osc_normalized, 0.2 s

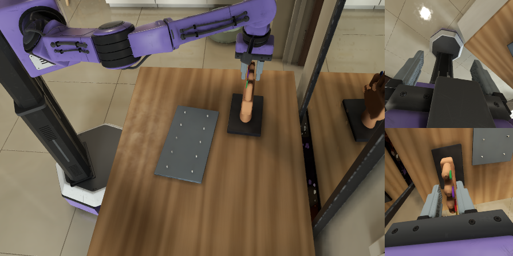R 564 -511 1061, 0 0 -100, -83 55 0, 30. L 423 26 1209, 0 0 -100, 0 -100 0, 94. Base. Camera 179 -1066 1716, 19 56 -81, 91 -40 -6

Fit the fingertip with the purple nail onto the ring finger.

[0.001, -0.001, 0.074, 0.000, 0.000, 0.000, 0.36, 0.000, 0.000, 0.000, 0.000, 0.000, 0.000, -1.00, 0.000, 0.000, 0.000]
